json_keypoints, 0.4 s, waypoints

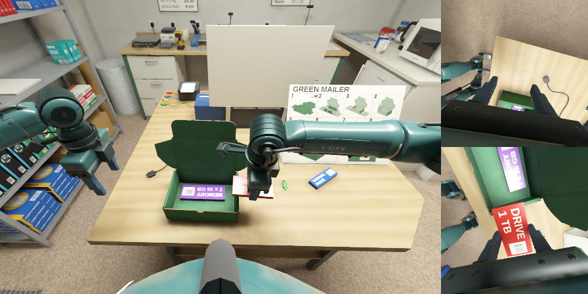R 412 -89 139, 17 -2 -99, 98 -9 17, 56. L 410 293 173, 0 0 -100, 100 0 0, 69. Base. Head 0 43. Camera 112 0 560, 73 0 -68, 0 -100 0
{"right": {"points": [391.6, -86.8, 257.1, 374.3, -85.5, 132.5, 448.8, -92.1, 145.1]}, "left": {"points": [410.3, 293.1, 293.3, 454.7, 292.9, 173.3, 365.5, 293.1, 173.4]}, "base": [0.0, 0.0, 0.000], "head": [0.000, 0.749]}

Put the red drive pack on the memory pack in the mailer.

{"right": {"points": [406.5, 13.7, 250.9, 398.9, 14.3, 127.2, 460.2, 10.5, 139.2]}, "left": {"points": [410.3, 293.3, 293.1, 454.7, 293.0, 173.0, 365.5, 293.2, 173.2]}, "base": [-0.2, 0.0, 0.000]}
